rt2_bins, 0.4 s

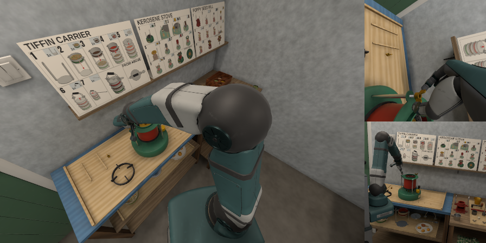R 470 362 259, 40 -13 -91, 32 95 0, 16, tips 15 26 124, 16 69 125, 7 44 63. Base. Camera 17 161 773, 65 -10 -75, -15 -99 0

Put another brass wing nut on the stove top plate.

0 127 128 126 128 128 128 252 128 128 128 128 128 128 128 128 128 128 128 128
